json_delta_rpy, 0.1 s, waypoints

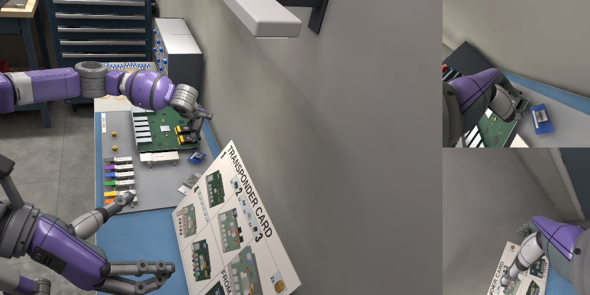R 421 -356 413, 86 43 -27, 35 -89 -30, 96, tips 15 -12 123, 21 106 124, 4 106 125, -13 107 122. L 655 285 91, 0 1 -100, -52 -85 0, 20, tips 15 -22 124, 15 -71 126, 6 -44 75, -10 -40 66. Base. Camera 397 -669 815, 28 74 -61, 96 -26 11

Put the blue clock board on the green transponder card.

{"right": {"position": {"x": -0.1, "y": -0.1, "z": 0.3}, "rotation": {"roll": 0.0, "pitch": 0.1, "yaw": 0.0}}, "left": {"position": {"x": 4.3, "y": -34.0, "z": -13.7}, "rotation": {"roll": -0.3, "pitch": -0.3, "yaw": -10.0}, "grip": 0.20, "thumb": {"thumb_x": 0.2, "thumb_y": -0.1, "thumb_z": 0.3}, "index": {"index_x": -0.1, "index_y": -0.2, "index_z": 0.0}, "middle": {"middle_x": -0.1, "middle_y": 0.1, "middle_z": 0.0}, "ring": {"ring_x": 0.0, "ring_y": 0.0, "ring_z": 0.1}}, "base": {"forward": 0.0, "left": -0.1, "turn_left": 0.0}}
